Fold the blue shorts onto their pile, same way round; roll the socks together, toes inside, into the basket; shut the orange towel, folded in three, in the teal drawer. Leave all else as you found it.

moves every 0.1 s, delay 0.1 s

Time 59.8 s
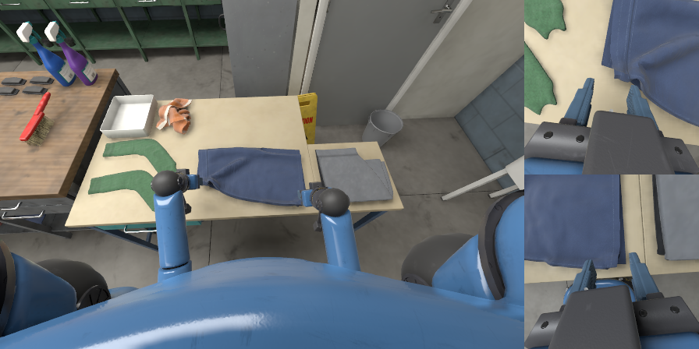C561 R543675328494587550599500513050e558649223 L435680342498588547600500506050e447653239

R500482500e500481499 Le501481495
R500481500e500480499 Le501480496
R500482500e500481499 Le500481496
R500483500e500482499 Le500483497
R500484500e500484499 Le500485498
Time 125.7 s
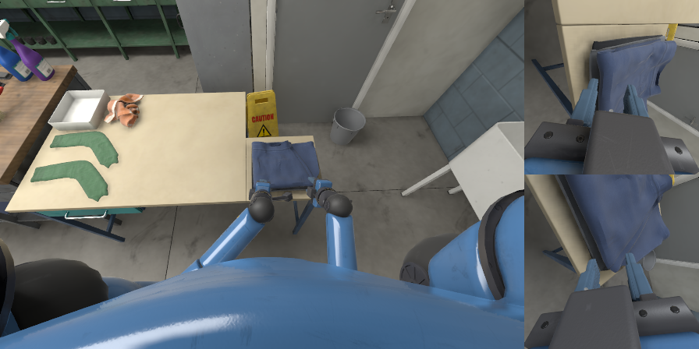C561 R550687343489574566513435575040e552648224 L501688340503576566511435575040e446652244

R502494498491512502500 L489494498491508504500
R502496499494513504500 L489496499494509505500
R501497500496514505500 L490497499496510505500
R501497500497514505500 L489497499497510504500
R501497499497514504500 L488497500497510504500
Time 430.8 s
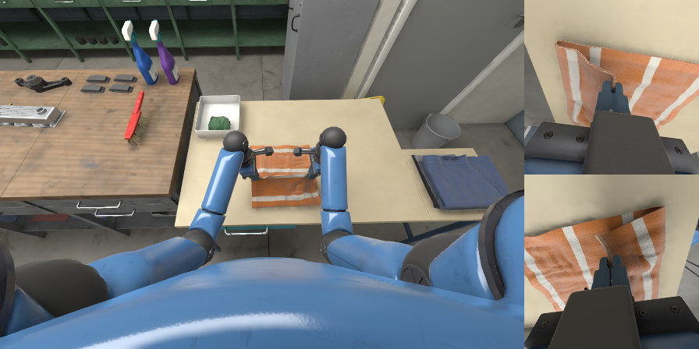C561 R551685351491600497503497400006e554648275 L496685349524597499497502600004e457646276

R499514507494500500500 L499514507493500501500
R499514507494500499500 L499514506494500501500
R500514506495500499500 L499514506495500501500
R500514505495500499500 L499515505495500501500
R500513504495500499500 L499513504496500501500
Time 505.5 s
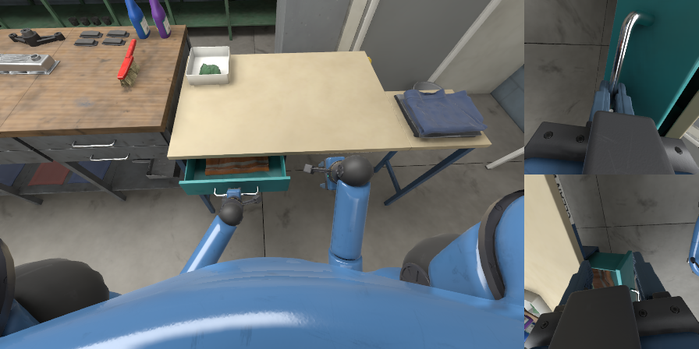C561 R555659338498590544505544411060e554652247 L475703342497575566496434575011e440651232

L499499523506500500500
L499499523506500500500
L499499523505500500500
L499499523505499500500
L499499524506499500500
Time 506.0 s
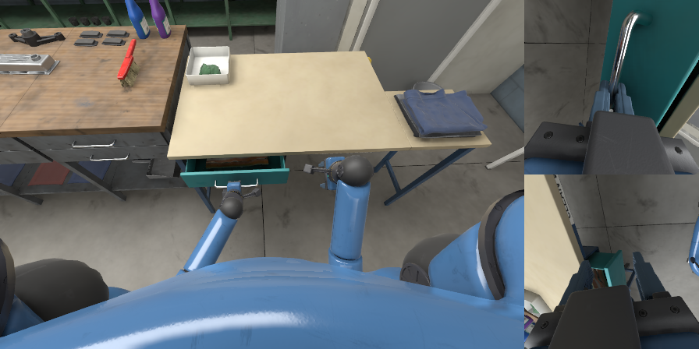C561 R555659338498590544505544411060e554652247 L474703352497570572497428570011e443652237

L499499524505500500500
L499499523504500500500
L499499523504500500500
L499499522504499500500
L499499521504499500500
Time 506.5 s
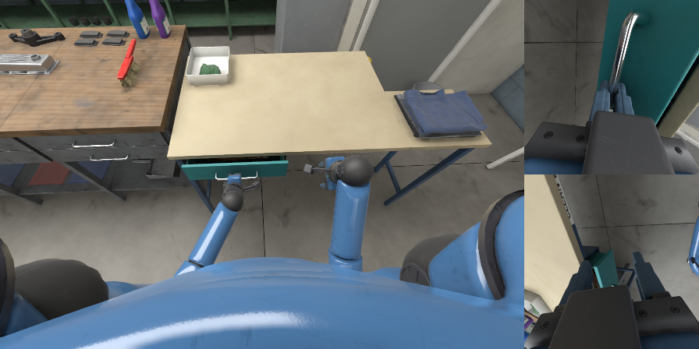C561 R555659338498590544505544411060e554652247 L474703360497565576497424565011e446652243

L499499518
L499499514502500500500
L500499510
hold
hold
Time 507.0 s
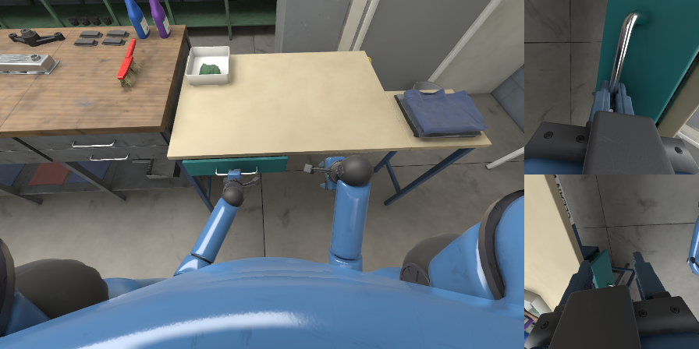C561 R555659338498590544505544411060e554652247 L474702366497563578497422562011e447652247

L500499507
L500499508
L500499510
L500499510
L500499510
L499499510
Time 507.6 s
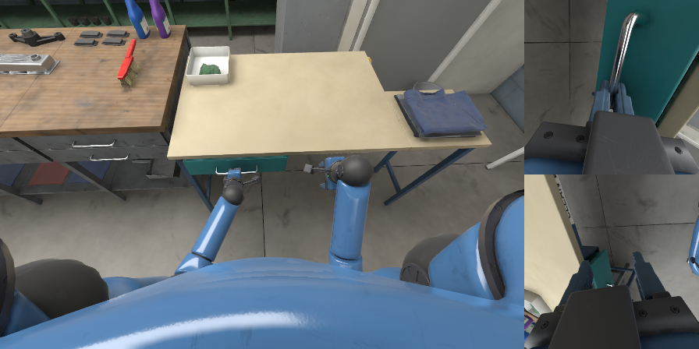C561 R555659338498590544505544411060e554652247 L474702368497562578497422562011e448652248

L499499511
L499499511
L500499510
L500499510
L500499510
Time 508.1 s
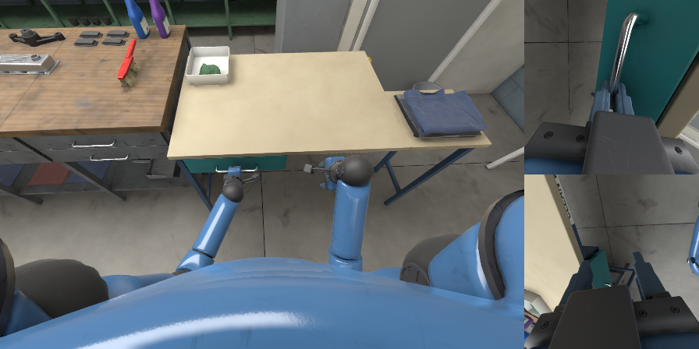C561 R555659338498590544505544411060e554652247 L474702370497562578497422562011e448652251

L499499510
L499499510
L499499511
L500499511
L500499510
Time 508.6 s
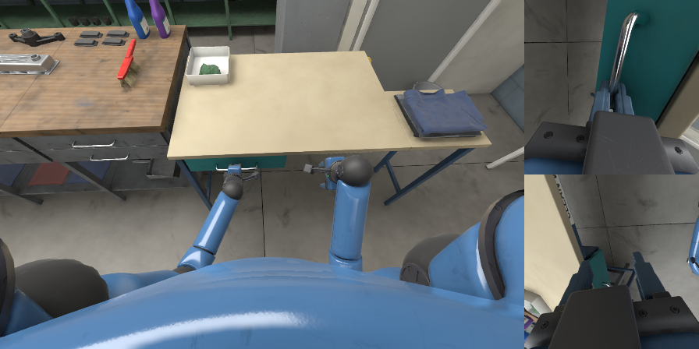C561 R555659338498590544505544411060e554652247 L474702373497562578497422562011e449652253

L500499509
L499499509
L499499509
L499499510
L499499511
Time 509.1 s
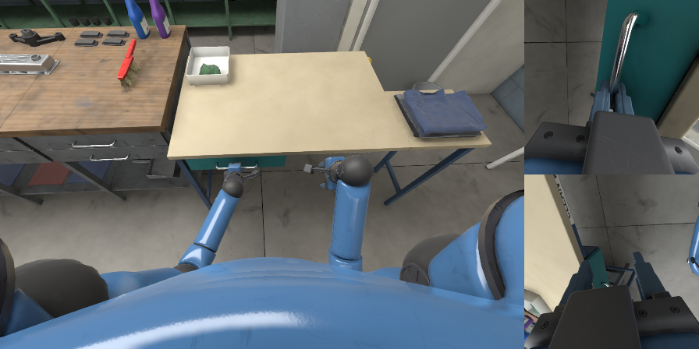C561 R555659338498590544505544411060e554652247 L473702374497562578497422562011e449651255

L499499512
L500501502500500500500
L500500502501500500500
hold
hold
hold
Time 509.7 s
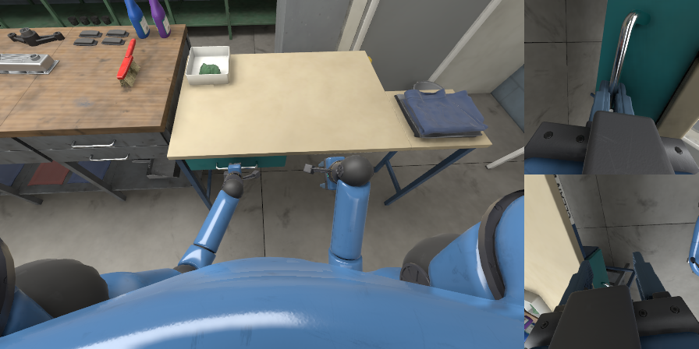C561 R555659338498590544505544410060e554652246 L474702373497562578497422562011e449651253

hold
L500500501500500500500
hold
hold
hold
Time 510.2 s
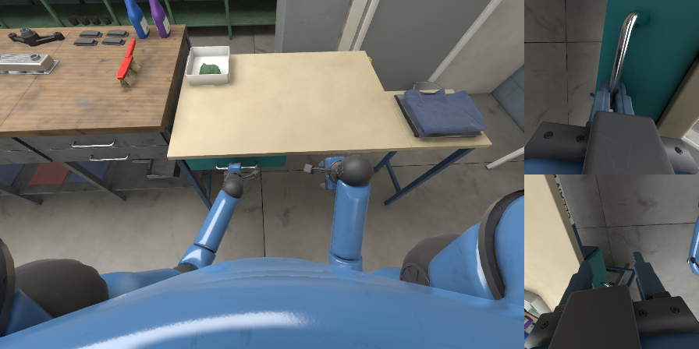C561 R555659338498590544505544410060e554652246 L474702373497562578497422562011e450651253

L500500500
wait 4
L500500500500500500504
hold
L500500500500500500510
hold
L500500500500500500509
hold
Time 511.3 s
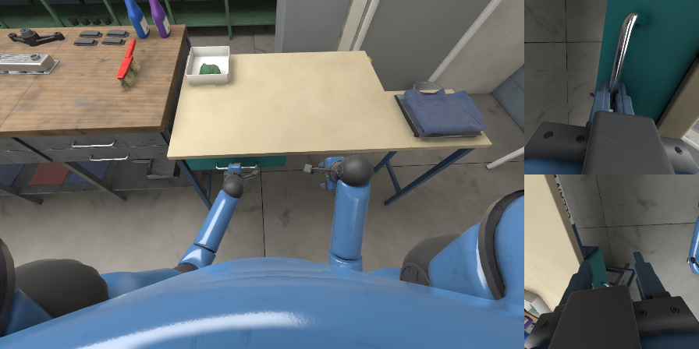C561 R555659338498590544505544410060e554652246 L474702373497562578497422562011e450651253

hold
hold
L500498499
L500495496501500500500
L501492492
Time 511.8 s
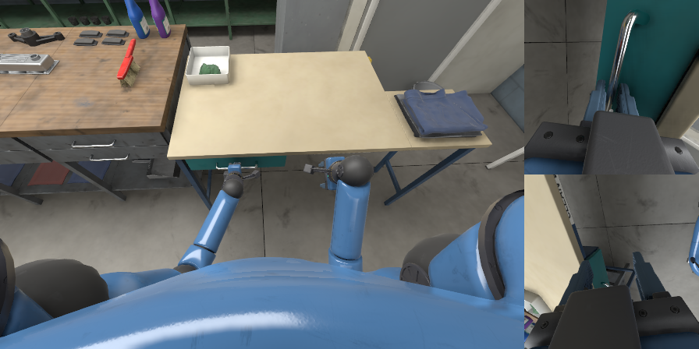C561 R555659338498590544505544410060e554652246 L474702373497562578497422562020e449651253

L501489488
L501486484500500500504
L501484480
L500483479500500500512
L500484479498500500500
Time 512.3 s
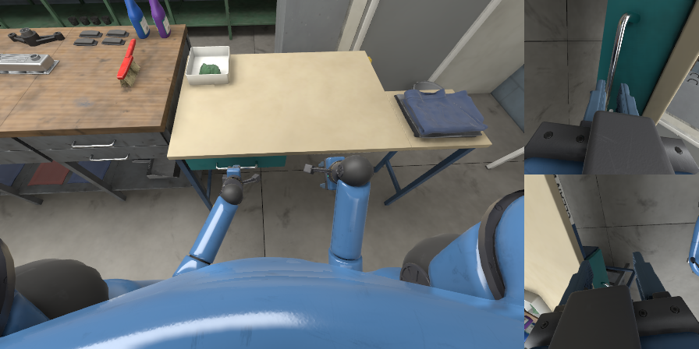C561 R555659338498590544505544410060e554652246 L474695364497562578497421562020e447652245

L498484480496500500517
L495483481495499500500
L492483481494499500510
L490483481494500499500
L489483481494500499509
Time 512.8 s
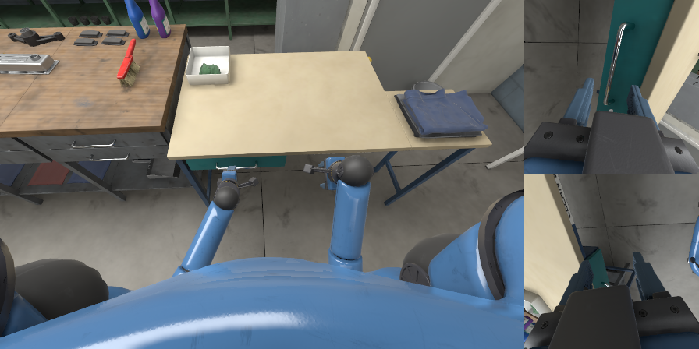C561 R555659338498590544505544410060e554652246 L471685353496568573496427568051e443652237

L489483482494500500500
L489484482494500500508
L489484482493499500500
L489484482493499500509
L488484482492500500500
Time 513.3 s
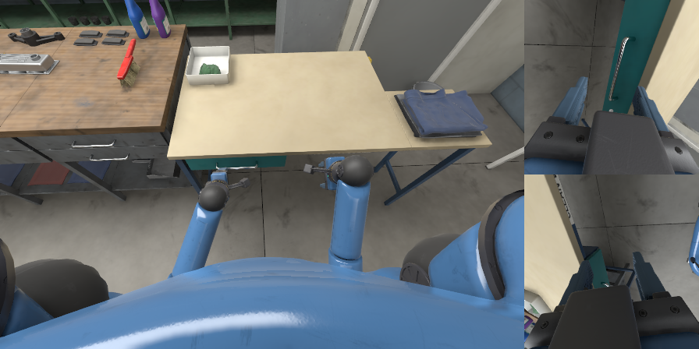C561 R555659338498590544505544410060e554652246 L465676343497577564496436577075e442651232

L487484482492500500508
L487483483492500499500
L488485484493500499506
L488486486494500500500
L490489489494500500503
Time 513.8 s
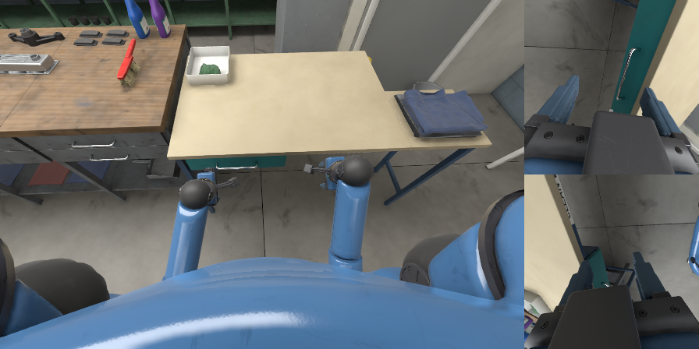C561 R555659338498590544505544410060e554652246 L458668333498585553495447585091e443651232

L493492493496500500500
L496495496498499500500
hold
hold
L500500500
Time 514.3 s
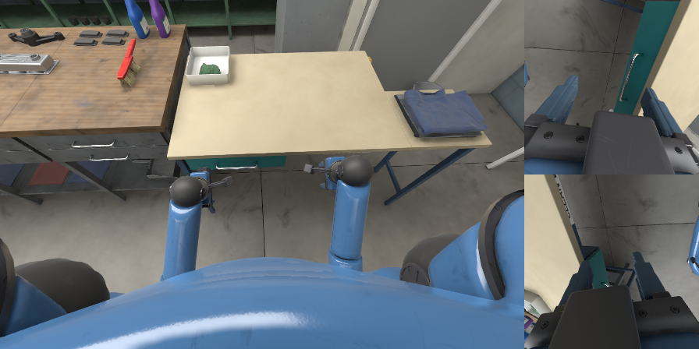C561 R555659338498590544505544410060e554652246 L456664330498588548495452587094e444651233

hold
hold
hold
hold
hold
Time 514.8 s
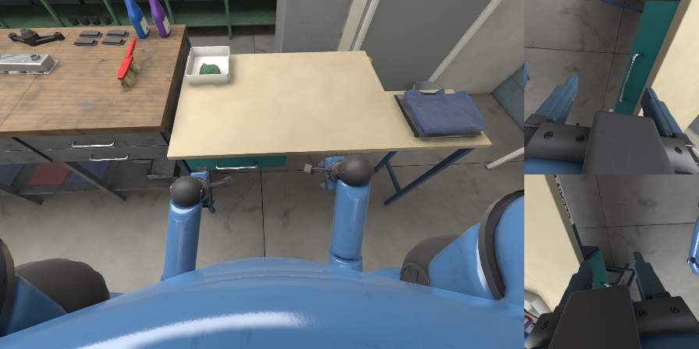C561 R555659338498590544505544410060e554652246 L456664330498588548495452587094e444651233

hold
hold
hold
hold
hold
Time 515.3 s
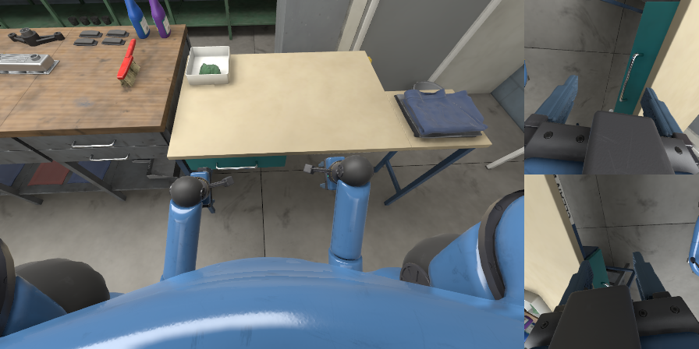C561 R555659338498590544505544410060e554652246 L456664330498588548495452587094e444651233

done
